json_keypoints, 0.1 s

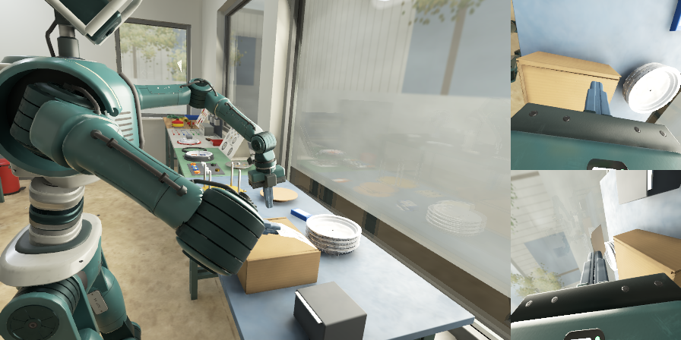R 458 -146 201, 97 3 -25, -25 0 -97, 0. L 545 107 158, 17 1 -99, 99 0 17, 0. Base. Camera 184 -757 527, 32 91 -26, 95 -32 6
{"right": {"points": [341.6, -149.6, 231.0, 460.2, -146.4, 210.3, 455.1, -146.4, 190.9]}, "left": {"points": [525.1, 105.0, 276.1, 555.3, 106.8, 159.5, 535.6, 106.8, 156.1]}, "base": [0.0, 0.0, 0.000]}

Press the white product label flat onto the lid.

{"right": {"points": [343.7, -93.4, 231.2, 462.4, -91.2, 210.5, 457.3, -91.2, 191.1]}, "left": {"points": [525.2, 105.1, 276.4, 555.5, 106.8, 159.9, 535.5, 106.8, 156.4]}, "base": [0.1, 0.0, 0.000]}
